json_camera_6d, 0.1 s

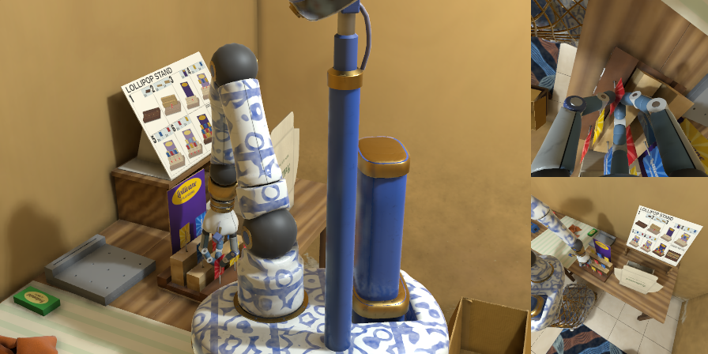R -120 209 1748, -10 90 42, -84 -30 45, 6, tips 0 -15 146, 8 5 145, -8 5 145. Base. Camera 1038, 0 -90 -43
{"arm": {"position": [-0.120, 0.209, 1.748], "rotation": [-0.531, 0.310, -0.789, -0.842, -0.298, 0.450], "gripper": 0.006, "thumb": [0.000, -0.015, 0.146], "index": [0.008, 0.005, 0.145], "middle": [-0.008, 0.005, 0.145]}, "base": [0.000, 0.000, 0.000]}

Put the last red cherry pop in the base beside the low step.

{"arm": {"position": [-0.122, 0.210, 1.746], "rotation": [-0.532, 0.334, -0.778, -0.843, -0.296, 0.449], "gripper": 0.000, "thumb": [0.000, -0.004, 0.141], "index": [0.006, -0.003, 0.143], "middle": [-0.007, -0.001, 0.143]}, "base": [0.000, 0.000, 0.000]}
